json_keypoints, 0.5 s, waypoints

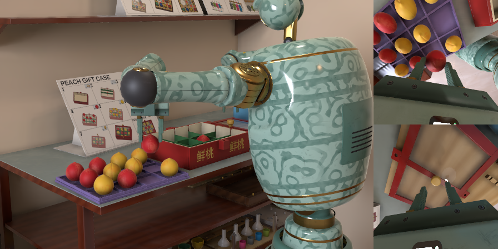R 626 -332 98, 0 0 -100, -71 -70 0, 46. L 369 342 140, 1 0 -100, -69 -72 0, 48. Base. Camera -762 1309 523, 69 -69 -22, -70 -71 0
{"right": {"points": [625.5, -331.6, 218.4, 649.3, -308.6, 98.4, 602.1, -354.8, 98.4]}, "left": {"points": [368.0, 341.9, 260.1, 345.3, 317.3, 139.9, 392.5, 366.3, 140.2]}, "base": [0.0, 0.0, 0.000]}

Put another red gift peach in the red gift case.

{"right": {"points": [625.9, -332.0, 217.9, 649.7, -309.0, 98.0, 602.5, -355.1, 97.9]}, "left": {"points": [444.7, 162.2, 264.2, 422.3, 139.1, 144.0, 467.9, 186.6, 144.4]}, "base": [-0.1, 0.0, 0.000]}
